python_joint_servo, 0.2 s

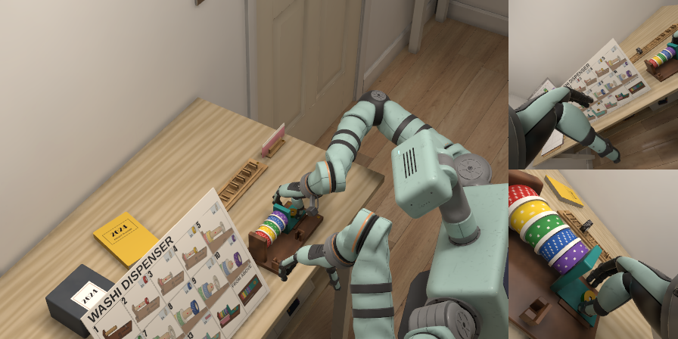R joints 112 58 -70 121 102 -122 141, 569 -102 35, 5 -1 -100, 97 -25 5, 33, tips 9 13 105, 20 59 105, 5 59 105. L joints 166 102 -77 114 165 -141 104, 403 299 317, 0 0 -100, -100 0 0, 81, tips 13 10 103, 18 -89 104, 3 -90 105. Torso joints 60. Base. Camera 182 1222 1533, 24 -67 -70, -95 -32 -1
right.servo_j([1.946, 1.016, -1.224, 2.106, 1.784, -2.132, 2.460])
right.gripper.move(0.033)
right.move_thumb(0.009, 0.013, 0.105)
right.move_index(0.020, 0.059, 0.105)
right.move_middle(0.005, 0.059, 0.105)
left.servo_j([2.899, 1.787, -1.347, 1.993, 2.873, -2.454, 1.818])
left.gripper.move(0.081)
left.move_thumb(0.013, 0.010, 0.103)
left.move_index(0.018, -0.089, 0.104)
left.move_middle(0.003, -0.090, 0.105)
torso.move(0.060)
base.move(0.000, 0.000, 0.000)

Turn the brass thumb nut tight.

right.servo_j([1.985, 0.980, -1.257, 2.122, 1.811, -2.156, 2.535])
right.gripper.move(0.027)
right.move_thumb(0.014, 0.020, 0.105)
right.move_index(0.020, 0.060, 0.105)
right.move_middle(0.005, 0.060, 0.105)
left.servo_j([2.902, 1.785, -1.346, 1.993, 2.876, -2.457, 1.823])
